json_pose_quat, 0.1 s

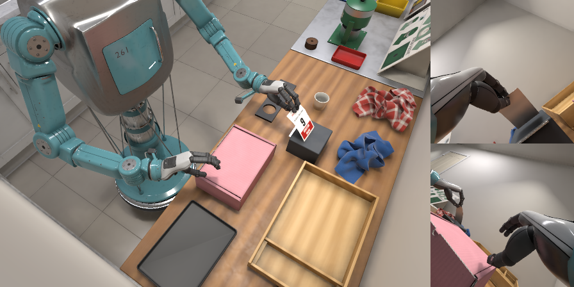R 530 -114 139, 64 53 -55, 42 35 84, 60, tips 15 10 125, 21 84 125, 4 84 125. L 609 227 158, 90 -6 -43, -43 3 -90, 0, tips 15 -40 123, 21 -52 125, 5 -51 125. Base. Camera 827 -439 909, -36 43 -82, 78 63 -1
{"right": {"position": [0.530, -0.114, 0.139], "rotation": [0.202, 0.375, 0.795, 0.431], "gripper": 0.060, "thumb": [0.015, 0.010, 0.125], "index": [0.021, 0.084, 0.125], "middle": [0.004, 0.084, 0.125]}, "left": {"position": [0.609, 0.227, 0.158], "rotation": [0.363, -0.577, 0.619, -0.390], "gripper": 0.000, "thumb": [0.015, -0.040, 0.123], "index": [0.021, -0.052, 0.125], "middle": [0.005, -0.051, 0.125]}, "base": [0.000, 0.000, 0.000]}

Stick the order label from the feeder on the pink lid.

{"right": {"position": [0.530, -0.115, 0.139], "thumb": [0.016, 0.010, 0.125]}, "left": {"position": [0.600, 0.197, 0.180], "rotation": [0.365, -0.576, 0.618, -0.391], "thumb": [0.016, -0.049, 0.120], "index": [0.020, -0.044, 0.122], "middle": [0.004, -0.047, 0.123]}}
